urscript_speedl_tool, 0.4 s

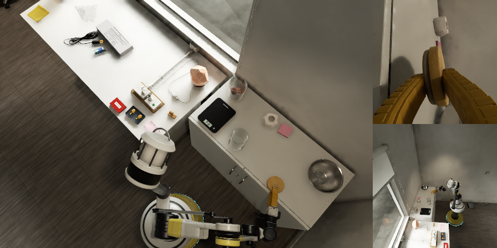R 436 1575 153, 27 21 94, 6 -98 20, 22. Camera 1649, -5 94 34, 100 5 0

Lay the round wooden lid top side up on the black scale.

speedl(in_tool([0.032, 0.094, 0.069, 0.19, -0.02, 0.01]), a=5)
rq_move(246)
